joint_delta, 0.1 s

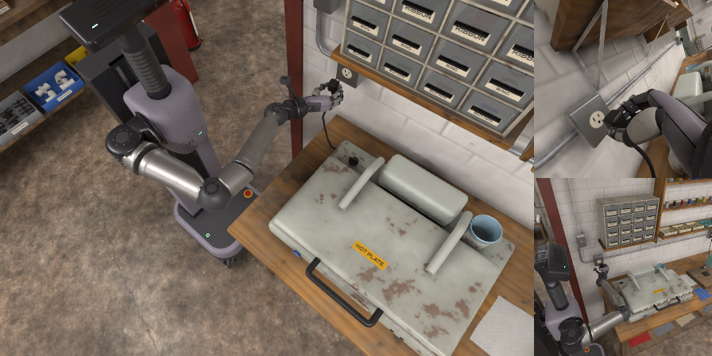R joints 84 -6 89 98 5 40 -19, 360 379 276, -20 96 -19, 97 22 7, 25, tips 13 21 104, 18 59 105, 3 58 105, -9 56 102. Torso joints 707. Camera 738 -230 1049, -37 29 -88, 74 67 -9

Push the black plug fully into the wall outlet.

R532457490467538539484485t501527490i500484495m501491497r501494498
